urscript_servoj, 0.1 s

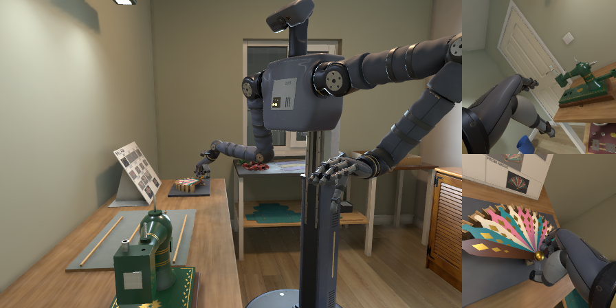R joints -16 4 74 97 18 -59 -2, 123 -655 52, -2 0 -100, 35 -94 -1, 15, tips 18 25 107, 17 68 108, 6 44 74, -10 40 66, -21 39 59. L joints -14 98 -65 132 -77 -77 145, 337 380 252, 72 0 -70, -70 0 -72, 96, tips 15 12 123, 21 -106 124, 4 -106 125, -13 -107 122, -28 -104 102. Torso joints 811. Base. Camera 900 829 459, -54 -83 -16, -83 55 -1
servoj([-0.2866, 0.0699, 1.2917, 1.6923, 0.3056, -1.0360, -0.0403]) # right
rq_move(214) # right
set_thumb([0.018, 0.025, 0.107]) # right
set_index([0.017, 0.068, 0.108]) # right
set_middle([0.006, 0.044, 0.074]) # right
set_ring([-0.010, 0.040, 0.066]) # right
set_little([-0.021, 0.039, 0.059]) # right
servoj([-0.2415, 1.7117, -1.1397, 2.3052, -1.3436, -1.3507, 2.5245]) # left
rq_move(0) # left
set_thumb([0.015, 0.012, 0.123]) # left
set_index([0.021, -0.106, 0.124]) # left
set_middle([0.004, -0.106, 0.125]) # left
set_ring([-0.013, -0.107, 0.122]) # left
set_little([-0.028, -0.104, 0.102]) # left
set_torso([0.811])
set_base([0.000, 0.000, 0.0000])

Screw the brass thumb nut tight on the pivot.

servoj([-0.4872, 0.1997, 1.2212, 1.5650, 0.8221, -0.9941, -0.5098]) # right
set_ring([-0.010, 0.040, 0.065]) # right
set_little([-0.022, 0.039, 0.060]) # right
servoj([-0.2408, 1.7115, -1.1385, 2.3058, -1.3416, -1.3491, 2.5230]) # left
set_base([0.000, 0.000, -0.0004])
